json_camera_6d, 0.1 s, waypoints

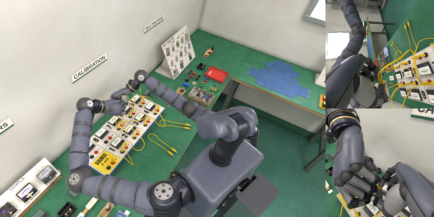R -240 15 1173, -13 97 21, -99 -14 0, 0, tips 18 36 106, 19 57 107, 7 46 62, -11 44 55, -22 42 50. L -236 10 1163, -1 -3 100, -99 -13 -1, 12, tips 17 -28 106, 18 -66 108, 6 -44 74, -10 -40 65, -21 -39 59. Base. Camera 1178, 9 -67 -73
{"right": {"position": [-0.240, 0.015, 1.173], "rotation": [-0.032, 0.206, -0.978, -0.991, -0.136, 0.003], "gripper": 0.000, "thumb": [0.018, 0.036, 0.106], "index": [0.019, 0.057, 0.107], "middle": [0.007, 0.046, 0.062], "ring": [-0.011, 0.044, 0.055], "little": [-0.022, 0.042, 0.050]}, "left": {"position": [-0.236, 0.010, 1.163], "rotation": [-0.128, 0.991, 0.028, -0.992, -0.128, -0.014], "gripper": 0.012, "thumb": [0.017, -0.028, 0.106], "index": [0.018, -0.066, 0.108], "middle": [0.006, -0.044, 0.074], "ring": [-0.010, -0.040, 0.065], "little": [-0.021, -0.039, 0.059]}, "base": [0.000, 0.000, 0.000]}

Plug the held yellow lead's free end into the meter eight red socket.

{"right": {"position": [-0.239, 0.016, 1.174], "rotation": [-0.032, 0.206, -0.978, -0.991, -0.136, 0.003], "gripper": 0.000, "thumb": [0.018, 0.044, 0.102], "index": [0.021, 0.046, 0.100], "middle": [0.007, 0.045, 0.062], "ring": [-0.010, 0.044, 0.056], "little": [-0.022, 0.042, 0.050]}, "left": {"position": [-0.235, 0.008, 1.155], "rotation": [-0.128, 0.991, 0.028, -0.992, -0.128, -0.014], "gripper": 0.012, "thumb": [0.017, -0.028, 0.106], "index": [0.018, -0.066, 0.108], "middle": [0.006, -0.044, 0.073], "ring": [-0.010, -0.040, 0.066], "little": [-0.021, -0.039, 0.058]}, "base": [0.000, 0.000, -0.001]}
